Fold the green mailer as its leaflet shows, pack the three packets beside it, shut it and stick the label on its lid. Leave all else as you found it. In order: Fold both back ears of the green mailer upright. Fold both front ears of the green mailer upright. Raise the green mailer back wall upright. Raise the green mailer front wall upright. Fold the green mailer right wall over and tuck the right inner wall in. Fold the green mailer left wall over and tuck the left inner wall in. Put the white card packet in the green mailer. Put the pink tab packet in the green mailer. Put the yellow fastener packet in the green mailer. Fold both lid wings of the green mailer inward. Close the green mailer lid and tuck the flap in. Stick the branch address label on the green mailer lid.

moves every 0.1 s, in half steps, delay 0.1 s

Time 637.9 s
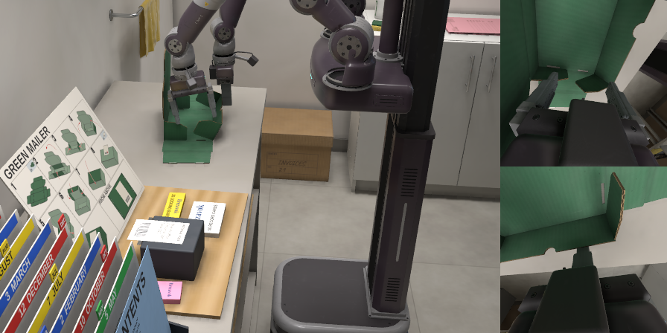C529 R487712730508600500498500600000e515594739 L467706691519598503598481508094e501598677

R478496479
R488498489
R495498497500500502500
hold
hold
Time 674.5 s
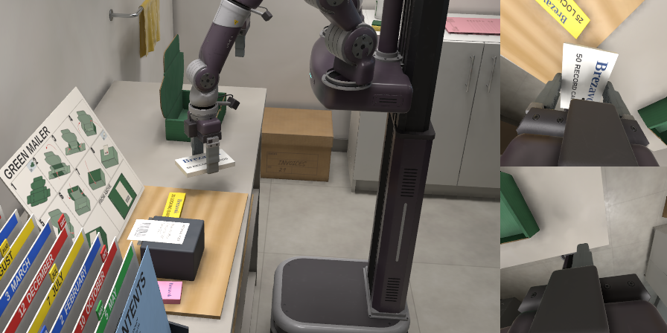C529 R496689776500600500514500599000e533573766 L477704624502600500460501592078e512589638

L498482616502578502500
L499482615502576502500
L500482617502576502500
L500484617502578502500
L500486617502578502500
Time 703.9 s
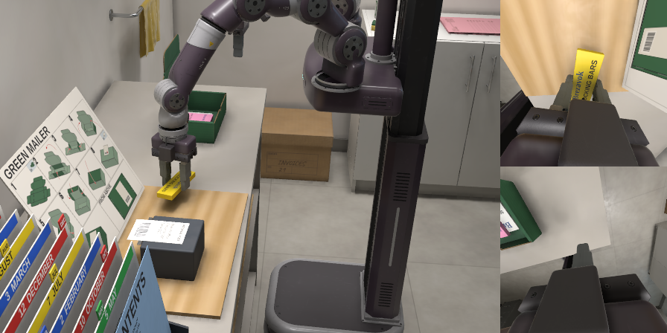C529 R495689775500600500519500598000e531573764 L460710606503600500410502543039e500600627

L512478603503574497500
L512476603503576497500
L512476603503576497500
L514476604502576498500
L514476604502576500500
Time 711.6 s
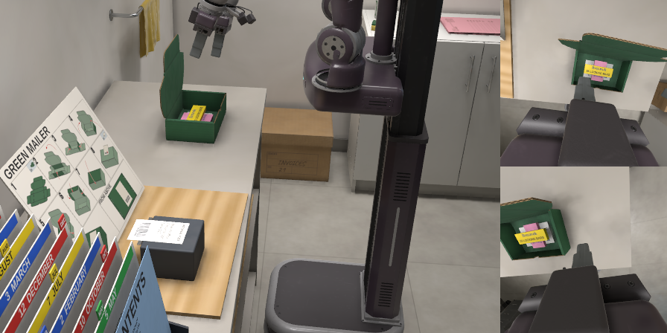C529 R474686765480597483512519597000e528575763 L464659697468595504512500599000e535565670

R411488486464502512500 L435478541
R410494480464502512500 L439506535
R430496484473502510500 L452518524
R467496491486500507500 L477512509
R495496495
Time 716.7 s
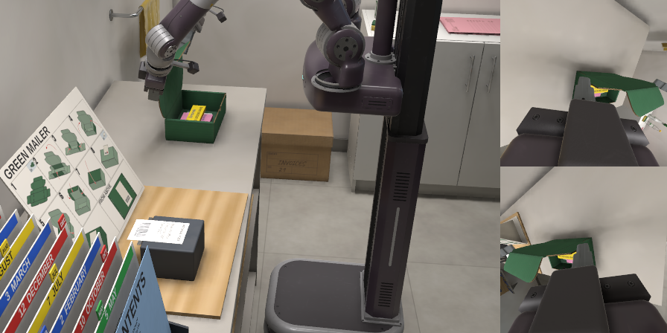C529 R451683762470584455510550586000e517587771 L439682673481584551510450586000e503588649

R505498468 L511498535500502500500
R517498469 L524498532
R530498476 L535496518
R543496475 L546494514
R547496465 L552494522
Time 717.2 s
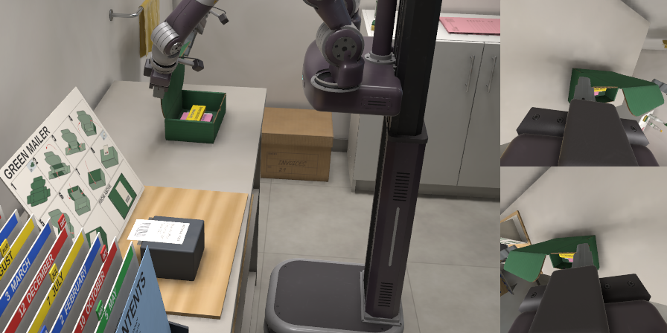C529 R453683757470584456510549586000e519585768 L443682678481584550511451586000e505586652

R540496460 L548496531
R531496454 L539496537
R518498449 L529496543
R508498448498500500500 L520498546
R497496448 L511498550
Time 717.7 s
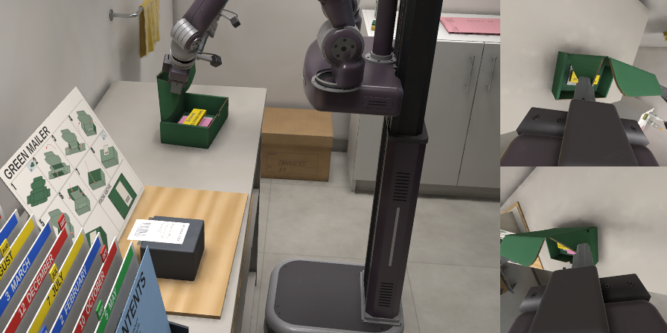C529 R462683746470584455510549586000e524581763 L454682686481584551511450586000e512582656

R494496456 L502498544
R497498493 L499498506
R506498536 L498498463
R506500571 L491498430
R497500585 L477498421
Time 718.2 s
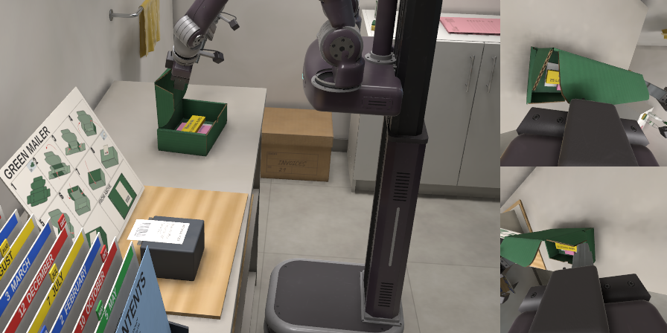C529 R461683742470584455510550586000e524581760 L454682690482584551511450586000e512581659

R467502566 L453502446
R443504536 L435504479
R454504514 L451504497
L484506500
R500496498 L502506500
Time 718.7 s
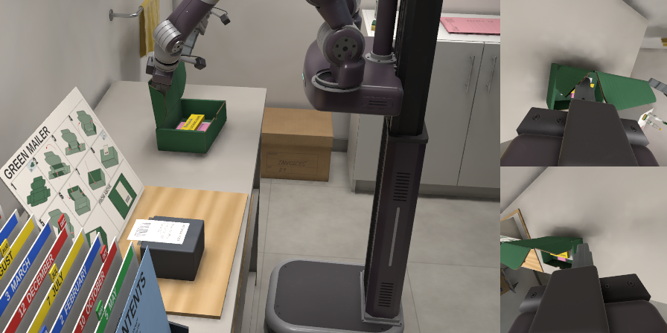C529 R453684756471584454510550586000e518586768 L443681679482584551511450586000e505586653

hold
hold
hold
hold
hold
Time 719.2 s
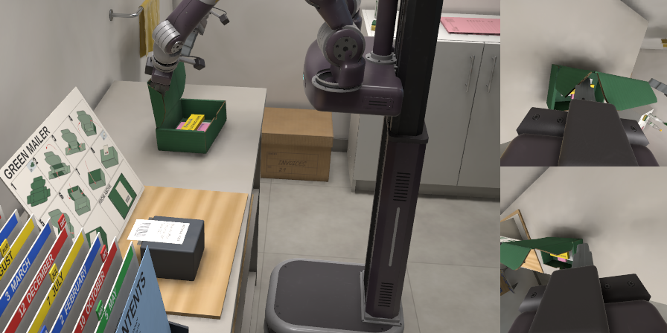C529 R453683756470584455510550586000e518586768 L443682679481584551511450586000e505586653

R507498514500502500500 L508492500
R510500529500506500500 L517480496
R512500538500506500500 L531472491
R514500538500506500500 L546470486
R514500536500506500500 L561482491500506498500
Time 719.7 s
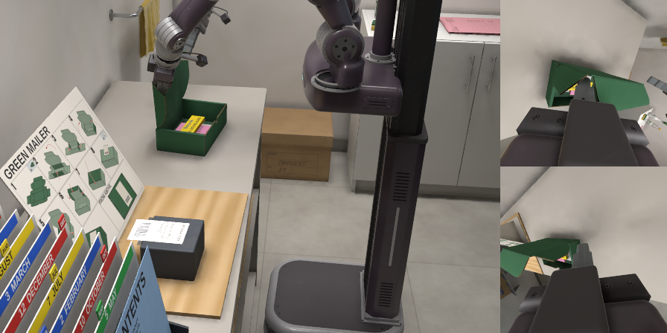C529 R454684760469584455513550585000e519586770 L446679678482584551511450586000e508583652

R512502536502506500500 L569496503501512496500
R511502535502506500500 L563502522500512498500
R511502535500506500500 L552504534500510500500
R507500522500504500500 L531502525
R505500507 L514500509500504500500
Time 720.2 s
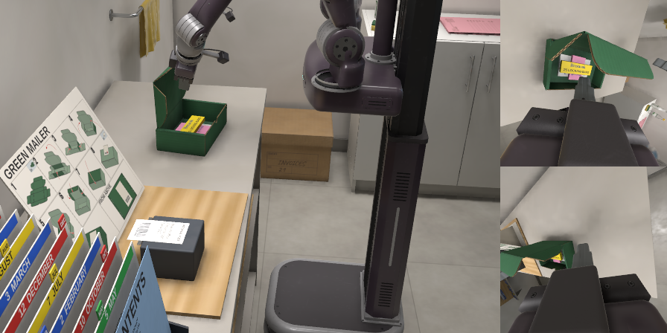C529 R457684770466584457517550585000e521586775 L460677680486584553517450585000e517578653

hold
L500500498500500500500
hold
hold
B500501500
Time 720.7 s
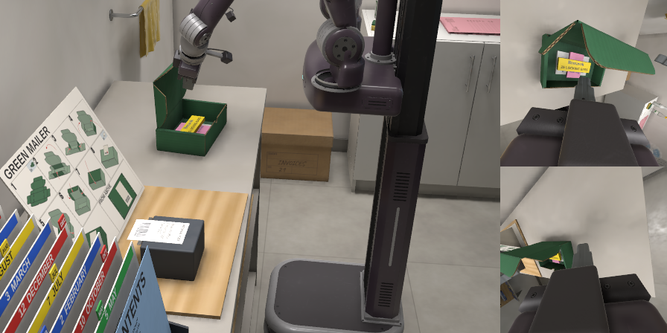C529 R457684771466584458518550585000e521586775 L462677681486584553518450585000e517578654

B500510500
B500525500
B500539500
B500548501
B500548501
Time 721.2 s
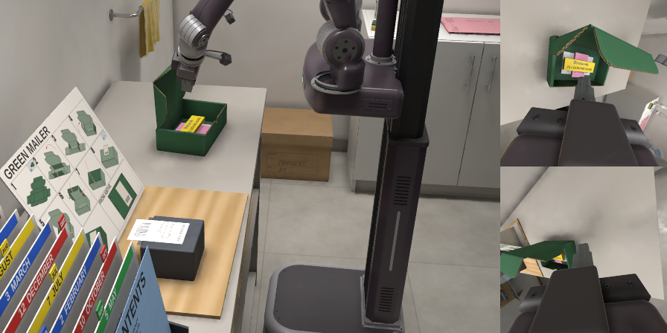C529 R456685763466584457518550584000e520586766 L461677674486584552518450585000e516578645

B500540500
L504496509 B500524500
hold
hold
hold
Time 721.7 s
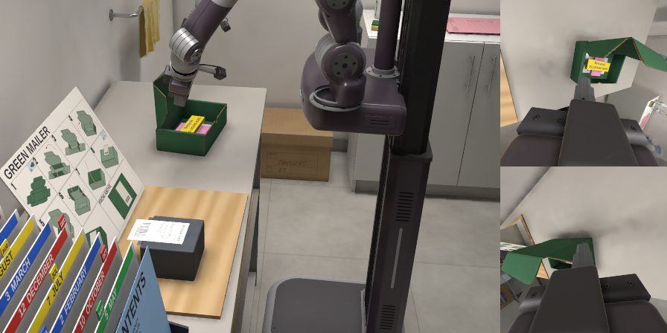C529 R454684744466584458518549585000e518586750 L459677654486584553518449584000e514577628

hold
hold
hold
hold
hold
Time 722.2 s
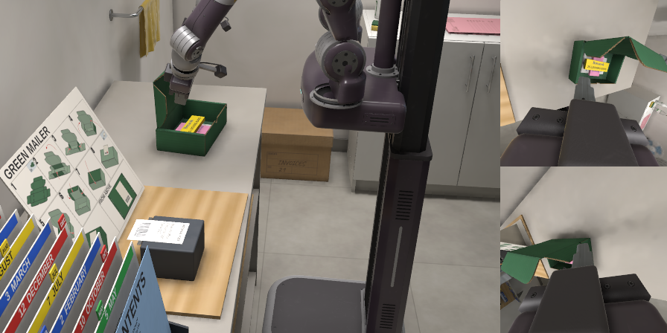C529 R454684745466584458518550585000e518586750 L459677656486584553518450585000e514577629

R505500497 L473506510500502500500
R508500490500502500500 L441516515
R507502485 L428520519500504500500
R507502485 L430518521
R509502486 L434514530
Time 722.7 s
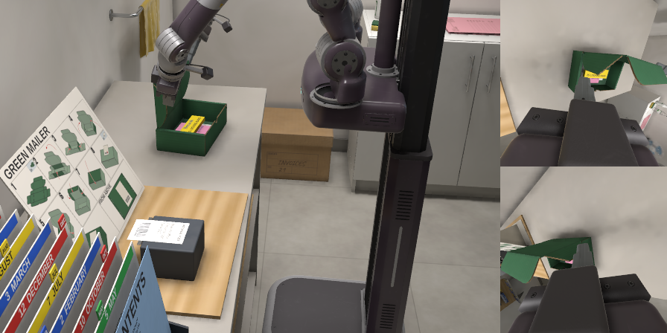C529 R455685744466584458519550585000e519585749 L449680659488584553519450584000e506583630

R511502486500502500500 L443510543
R511500488 L471506549500500502500
R509500488 L495502548
R508500492 L506500530
L504498509
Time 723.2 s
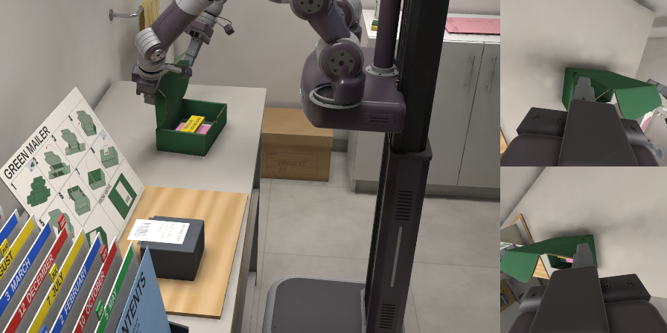C529 R457686740466584458520550585000e520584747 L438683669488584552520450584000e499590635

hold
hold
hold
L502498500
R502498498500502500500
R503498495 L503500507
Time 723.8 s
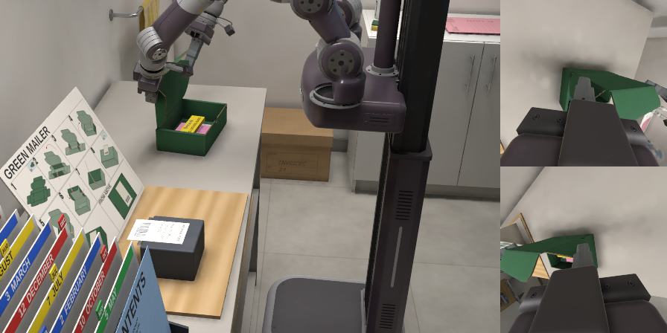C529 R457686740466584458520550585000e520584747 L438683671488584553520450584000e499589636

R506498491 L506500512
R510498490 L505500513
R515498487 L506498512
R518498484 L504498509
R521498480
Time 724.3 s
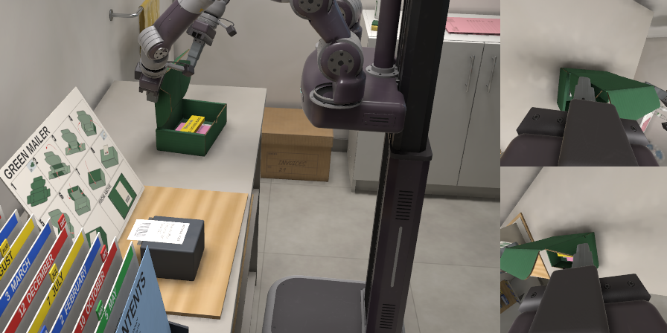C529 R459686738465584459520550584000e521583745 L439683673488584552520450584000e499589637

R520498476
R519496471
R518496467 L502498500
R512496464
R506498462
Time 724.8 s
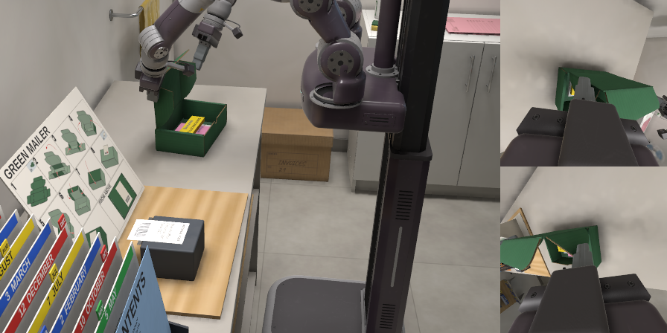C529 R464685732465584459520549585000e524581742 L439683674488584552520450585000e499589638

R504498464498500502500
R503498478
R502498492
hold
hold
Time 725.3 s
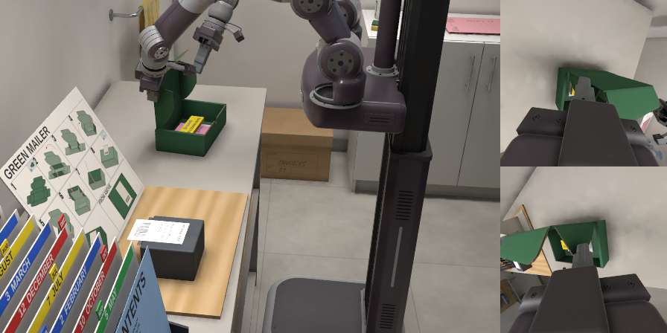C529 R465685726465584459520550584000e525580739 L439683674488584552520450584000e499589638

R499498487
R497496479
R494496474
R491498477
R488498479
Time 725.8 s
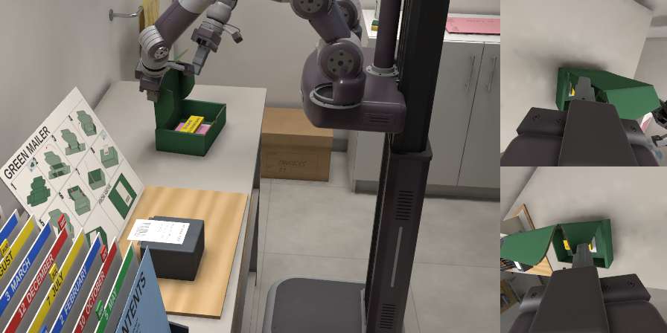C529 R463685721465584459520550584000e525580737 L439683674488584552520450584000e499589638

R489498483
R492498488
hold
hold
hold
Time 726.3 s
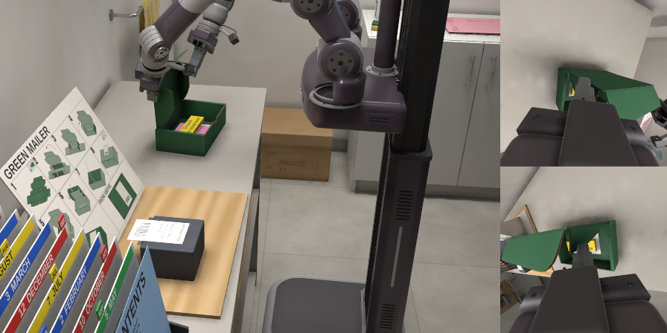C529 R461685719465584459520550584000e523581735 L439683674488584552520450584000e499589638

R511496525500498500500 L500498498
R519494553 L499498494
R517492578 L499496487
R507492586 L498494483
R473494564 L496492483
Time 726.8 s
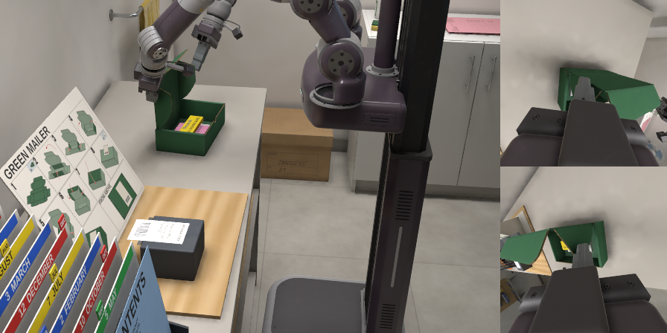C529 R463684730465584458520550584000e525580740 L438683672488584553520450584000e499590637

R443494532 L497492485
R453496510 L498494489500498500500
L501498496
hold
hold
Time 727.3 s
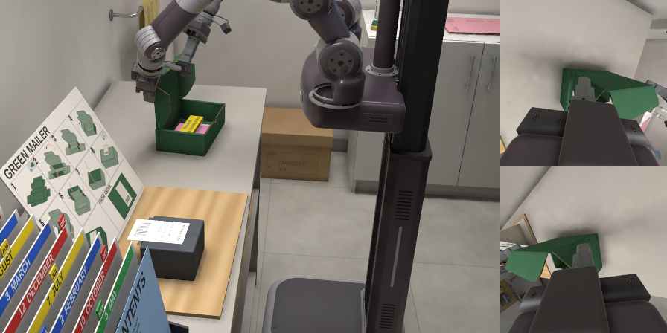C529 R455683737466584458520550584000e520583745 L437682670487584553519450585000e499589635

hold
hold
hold
hold
hold
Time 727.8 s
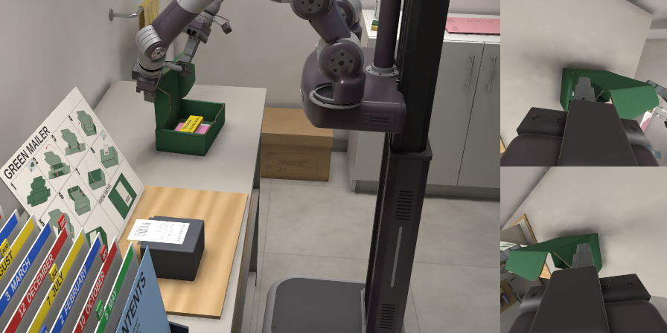C529 R455683737465584458520550584000e520583745 L437682670487584552519450585000e499589635

L502498498
L502498498
hold
L502498498
hold
R495498487500498500500 L504498501
R483498465500496500500 L505498505500498500500
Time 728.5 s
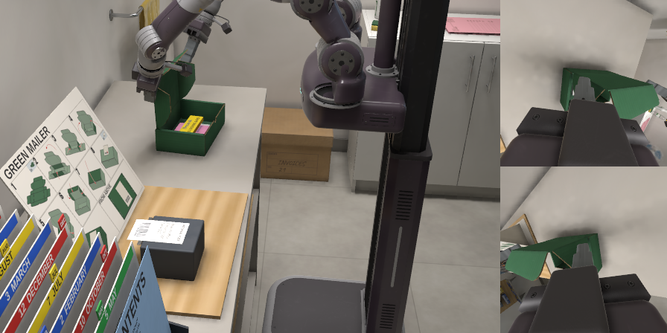C529 R455683737465584458520550584000e520583745 L438682670487584552519450585000e499589635

R479498456500496500500 L505498513
R485498460 L505498522
R491498467 L506498526
R496498472 L508498526
R499498479 L507498522
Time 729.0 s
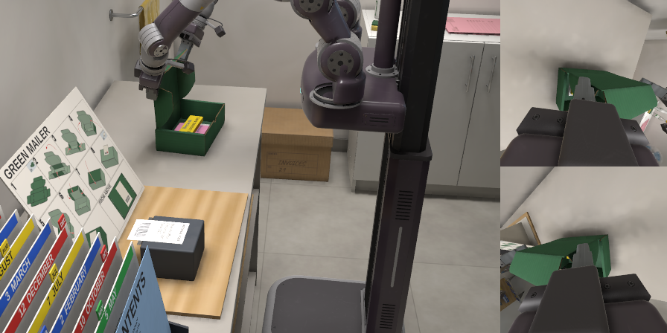C529 R451683727467584458518550585000e517584740 L439682674487584552518450585000e500589637

R501498486
R501498488
hold
hold
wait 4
R533506481 L538506504
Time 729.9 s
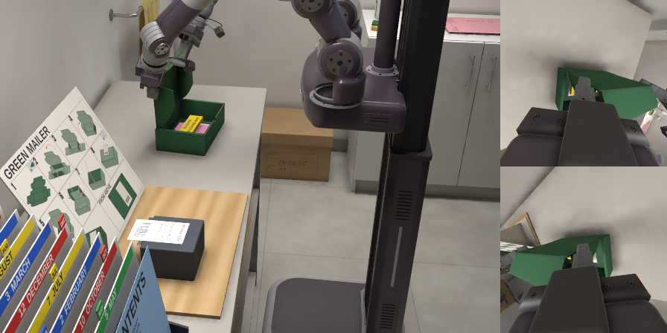C529 R451683727466585459519549585000e517584739 L439682675486585551518452586000e500588638

R565514474 L572514498
R583528469 L589528496
R576540470 L584542499
R566554472 L572554500
R555564473 L563566502
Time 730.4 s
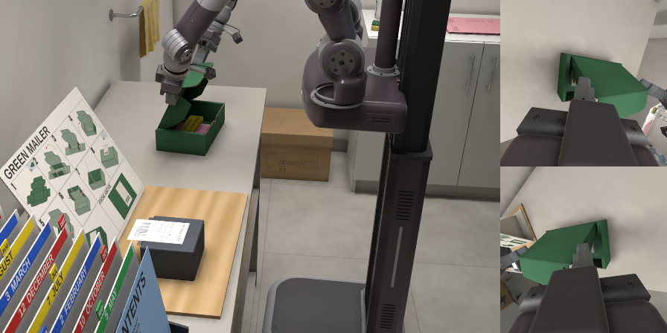C529 R465687724465584459518549585000e524582738 L453686672484585551518452586000e507585637

R544574477 L552574504
R533574479 L541574507
R518550482 L526550510
R508520483
hold
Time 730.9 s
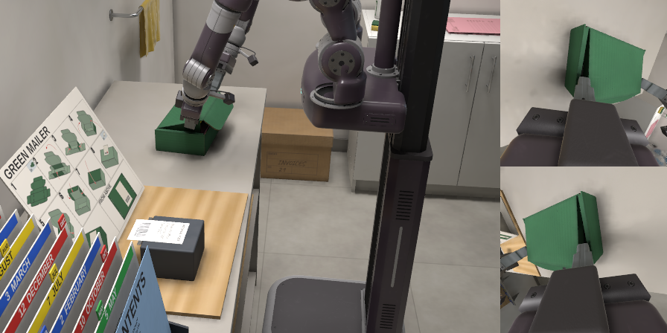C529 R476703722466585459519549585000e524591738 L464701670485585551518451586000e507592636

L508502510
hold
hold
R509470523498494502500 L497496485
R517438553502488500500 L484490462
R517416551514470503500 L463490457502506500500
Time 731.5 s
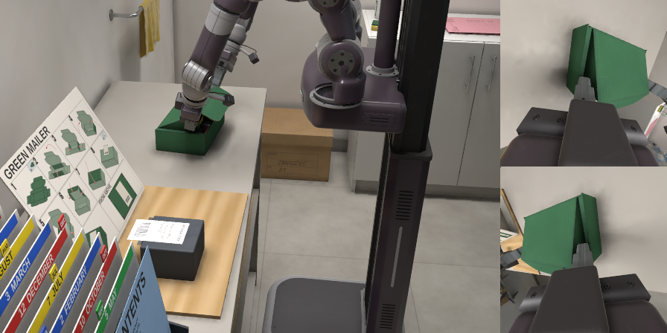C529 R477699725466585458516549586000e525589739 L463701667486584552518451585000e507592635

R512410527527450506500 L446496467500510502500
R506408508536438506500 L435504481497512503500
R503412495536436506540 L431508495497514503500
R499430477534436506540 L433512507499514504500
R494446462532436503540 L435514516499514506500
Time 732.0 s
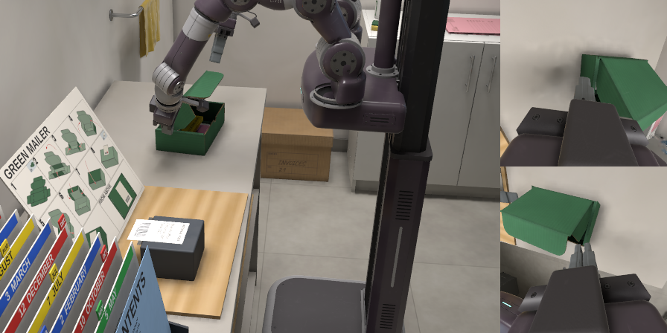C529 R478677729479592468471525592021e535573736 L447702662491585552528452583000e498597631

R488462446530434503518 L437516523499514506500
R484472435530434503500 L440518530499514506500
R482482424528436502500 L446520539499514506500
R482490416525440499500 L455520547497514505500
R480502405521442497500 L473518555497514505500
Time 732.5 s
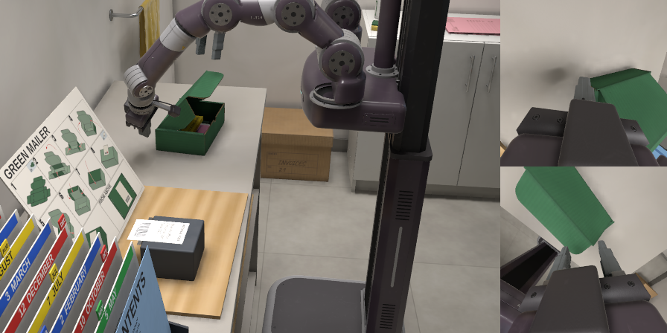C529 R473669713491599486422501563054e535569726 L432707670495585552541454579000e487610635

R478514397518446494500 L493518566498514508500
R477520392514450493500 L509516570499514506500
R480520397512454492500 L516514565499514504500
R490514434507470495500 L511506541
R497506475 L507500516502504502500
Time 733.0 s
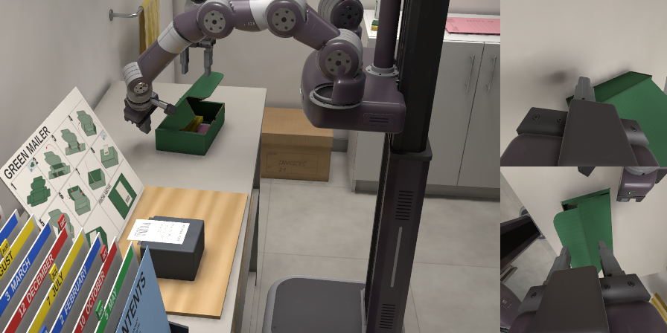C529 R467673687500600500402500521054e523576710 L432712686498586551552457574000e485618645

hold
hold
hold
hold
R506534501500502500500 L521500497
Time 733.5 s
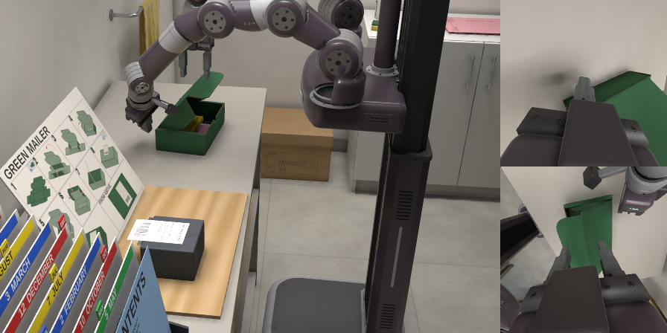C529 R467673685500600500402500520054e522578708 L432712686498586551553457573000e485618646

R510564502 L538500494
R509560504 L531498497
R502536502 L514496501498502500500
R495526503498500498500
R491528502497500493500
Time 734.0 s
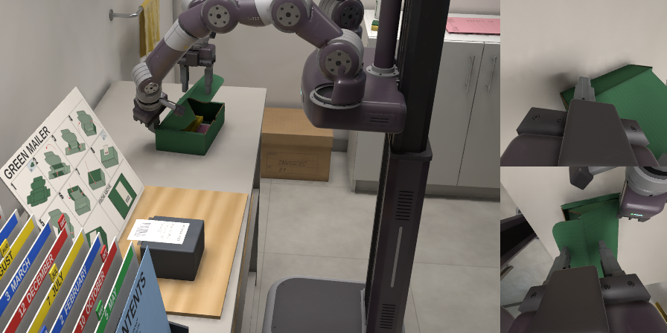C529 R468685686501600500402501520055e518583706 L437712686498586551554458573000e487614646

R487528503499500494500 L500500500
R485528505
R495526503503502513500
R508528500506502526494
R513530499509500535500
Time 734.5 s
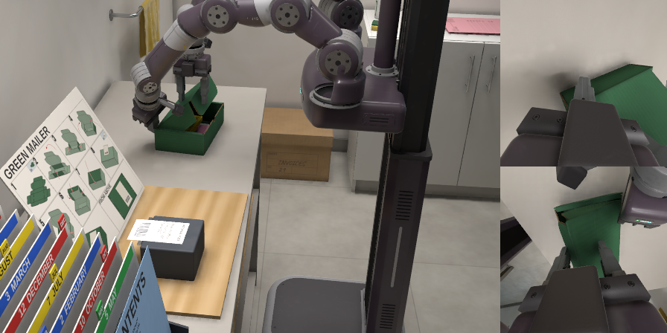C529 R466693686499600501402499521055e514588705 L437712686499586551554458573000e487615646

R511534498508500537500
R509532498505500532497
R507526497504500528500
R509526498503500523500
R509524496502500517517
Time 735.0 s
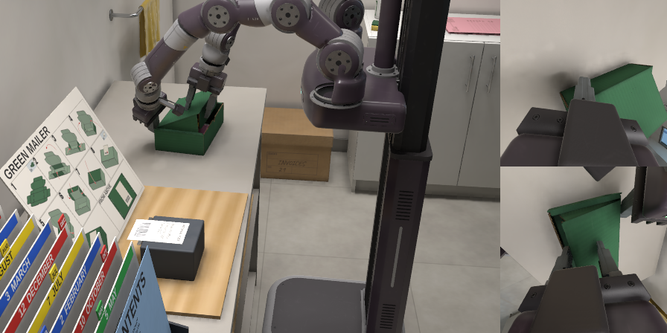C529 R469701686471596506407470520049e521588702 L437712686499586551554458573000e487615646

R515518495501500504500
R522512495497500493515
R525514497497500487500
R523520497497500485500
R519524498497500485500
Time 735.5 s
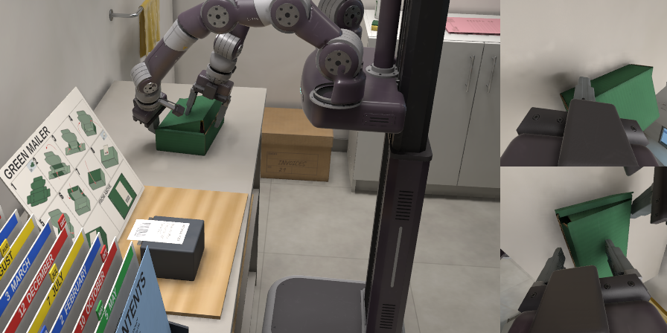C529 R473705685471596506406471520079e523591700 L437713686499586551554458573000e487615646

R512524501497500485500
R508522502498500489500
R506518501
R506510501
hold
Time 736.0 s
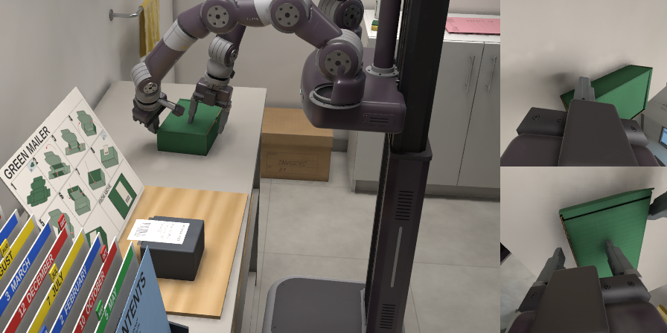C529 R474710684479598504404479520079e518593699 L437712686499586551554458573000e487615646

hold
hold
R503496503 L505470497500498500500
R505486503 L510444490498494498500
R506476508498504498500 L522440474494484492500
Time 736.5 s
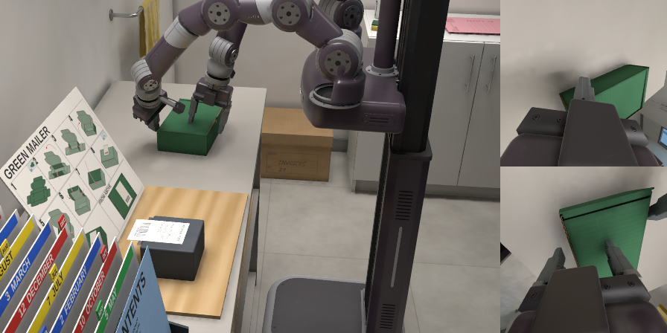C529 R474710684479598505404479520078e518593699 L437709685498586551553458574000e488613645

R507470516498510498500 L536452459489474487500
R507472524498514498500 L550462442485464484500
R509472533499518496500 L561472428484456482500
R513476544497526493500 L573478414482448480500
R514482554497532493516 L581484405481442477540
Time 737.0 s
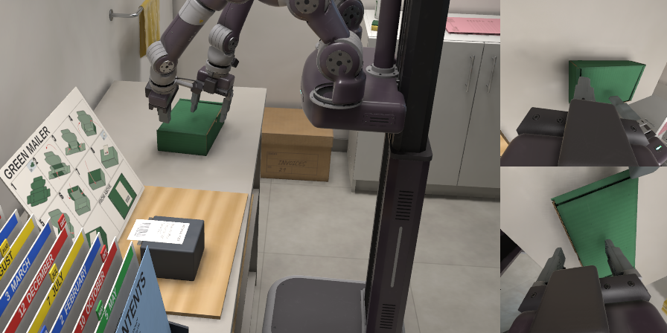C529 R476703690483598505407482532078e520587703 L448698670495592540522462590000e497595641

R516486565495540493500 L586488402483442478540
R518486576495546493500 L592492402484442478540
R520488583495550493500 L592496402484442478540
R522492585495552495500 L591500404486444478537
R521494587495554495500 L589502403488446481500
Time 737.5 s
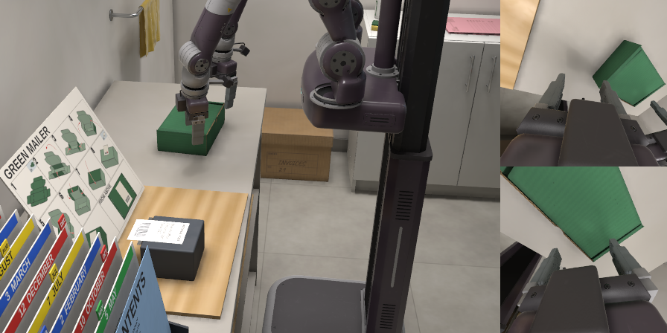C529 R480699709491599506426490566094e521582713 L470696644496597524467476591077e509582632

R521494587495556495500 L590502401488444481500
R523494587495558495500 L590502401490444481500
R524496585497556497500 L590502401492444482500
R523498579497552497500 L589502403492444482500
R520500574497550497500 L589502403493442484500
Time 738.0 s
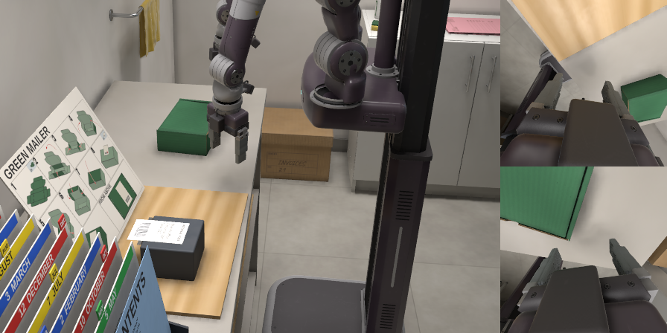C529 R486698731498600503468496595094e522580727 L493696618502599517424490564077e518576620

R520502568497546497500 L591504406493442484500
R519502562498542500500 L593506406495440485500
R518502555498536500500 L593506406495440487500
R516502547498530500500 L595506407495440487500
R510500529500518500500 L594506409495442487500
